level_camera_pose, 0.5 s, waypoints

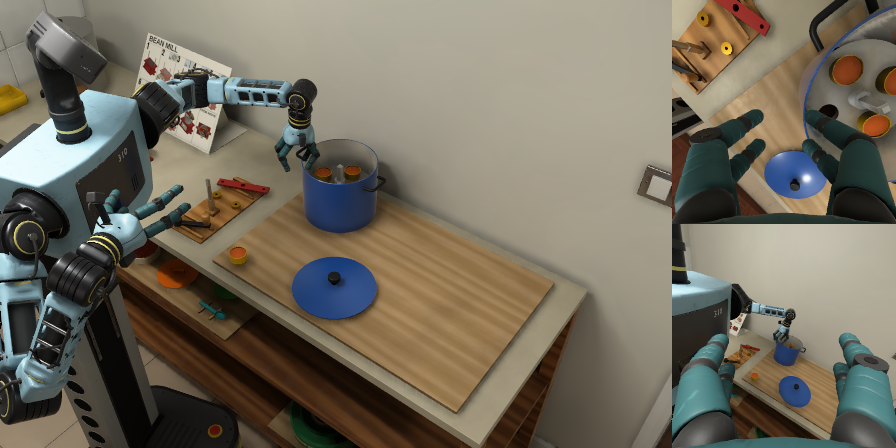R -334 771 928, 28 10 96, 93 -27 -24, 112, tips 19 -66 131, 19 66 131, -19 66 131, -19 -66 131. L -113 1131 1532, -11 99 4, 96 9 28, 42, tips 19 29 130, 19 -29 131, -19 -29 131, -19 29 131. Base. Camera 1363, 0 66 75, 100 0 0
R416693482528510596593473476112t500500500i500500500m500500500r500500500 L472783633489599504596509528042t500500500i500500500m500500500r500500500 B500500500

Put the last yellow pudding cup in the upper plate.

L451798610489599498593510464042i500501500
